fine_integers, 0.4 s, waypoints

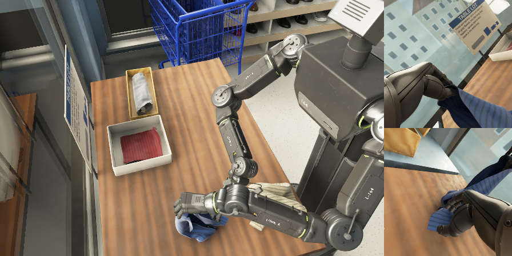R 494 52 852, 7 2 -100, 95 30 7, 42, tips 12 12 104, 18 67 106, 3 67 105, -11 67 102, -24 69 92. L 650 44 1011, 42 -27 -87, -73 46 -50, 0, tips 14 -30 105, 19 -40 105, 4 -39 106, -11 -39 102, -23 -40 92. Base. Camera 791 508 1906, -26 -62 -74, -91 42 -3
49383,5152,85211,18288,25022,882,4193,1233,1223,10421,1809,6676,10552,331,6677,10534,-1094,6664,10238,-2354,6871,9198,65017,4383,101105,-13539,24661,-6614,0,1385,-3027,10541,1936,-4006,10479,415,-3947,10616,-1075,-3861,10173,-2269,-4027,9220,0,0,0

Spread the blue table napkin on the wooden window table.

49377,5194,83146,18290,25023,881,4212,1247,1282,10421,1806,6693,10553,333,6687,10533,-1092,6682,10240,-2344,6806,9193,65017,4385,101104,-13542,24659,-6607,0,1439,-5278,9616,1650,-2918,10021,436,-3202,10156,-1072,-3847,10165,-2261,-4023,9219,-4,6,1
